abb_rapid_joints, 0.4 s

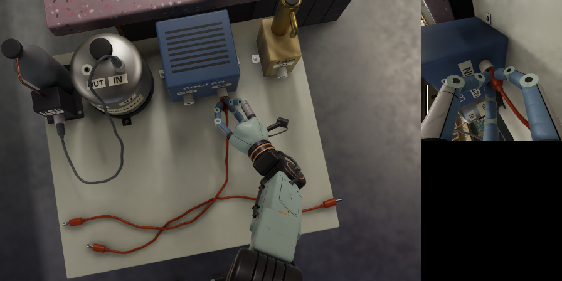R joints 30 52 95 -65 -54 -110, 627 -189 63, 83 33 -44, -55 50 -67, 10, tips 0 -10 145, 14 5 145, -14 5 146. Torso joints 251. Base. Camera 420 -118 1096, 12 -2 -99, -17 -99 0
MoveAbsJ [30.2,52.0,94.8,-65.2,-53.8,-110.3], vmax, fine, tool0;
g_MoveTo 10.2;
Set_thumb [0.0,-9.8,144.6];
Set_index [14.0,5.2,145.0];
Set_middle [-13.6,5.4,145.6];
Set_torso [250.6];
Set_base [0.0,0.0,0.0];

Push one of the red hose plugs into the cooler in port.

MoveAbsJ [30.7,51.4,96.6,-64.6,-54.8,-111.9], vmax, fine, tool0;
g_MoveTo 14.9;
Set_thumb [0.0,-13.5,144.9];
Set_index [17.0,6.7,145.3];
Set_middle [-16.5,6.9,145.8];
Set_base [0.3,0.0,0.0];
